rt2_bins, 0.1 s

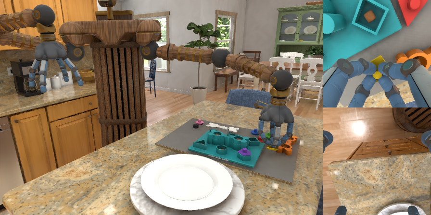R 570 -146 352, 0 0 -100, 0 100 0, 195, tips 0 -110 179, 109 0 179, 0 109 179, -109 0 179. L 645 816 77, 0 1 -100, -95 30 0, 12, tips 0 16 178, 16 0 176, 0 -16 178, -17 0 176. Base. Camera 1551 345 543, -95 -2 -31, -1 100 -3

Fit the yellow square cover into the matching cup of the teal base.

0 128 128 128 128 128 128 0 128 128 128 128 128 128 128 128 128 128 128 128 120 122 133 127 128 143 255 128 128 128 128 128 128 128 128 128 128 128 128 128 128 128
